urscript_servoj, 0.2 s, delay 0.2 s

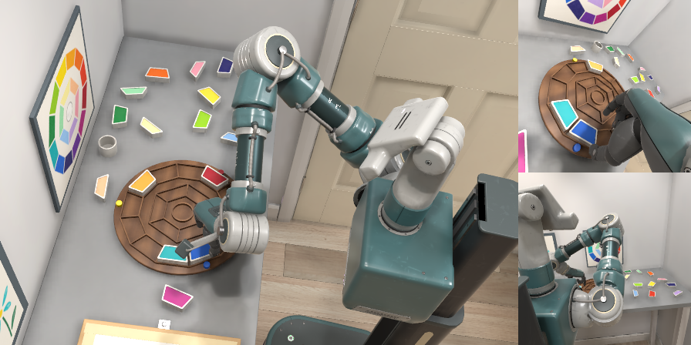R joints 125 8 -109 120 99 -100 157, 392 8 85, 3 -5 -100, 58 -81 5, 35, tips 15 12 124, 16 81 126, 6 43 74, -10 41 65, -22 39 58. Torso joints 573. Base. Camera 286 638 1181, 2 -60 -80, -98 -19 11
servoj([2.1733, 0.1422, -1.9041, 2.0948, 1.7349, -1.7499, 2.7375])
rq_move(162)
set_thumb([0.015, 0.012, 0.124])
set_index([0.016, 0.081, 0.126])
set_middle([0.006, 0.043, 0.074])
set_ring([-0.010, 0.041, 0.065])
set_little([-0.022, 0.039, 0.058])
set_torso([0.573])
set_base([0.000, 0.000, 0.0000])

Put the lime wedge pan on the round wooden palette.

servoj([2.1752, 0.1456, -1.9019, 2.0950, 1.7362, -1.7524, 2.7344])
rq_move(151)
set_thumb([0.015, 0.009, 0.125])
set_index([0.016, 0.086, 0.126])
set_middle([0.006, 0.044, 0.080])
set_ring([-0.010, 0.041, 0.066])
set_little([-0.021, 0.039, 0.060])
set_base([0.000, 0.000, 0.0001])
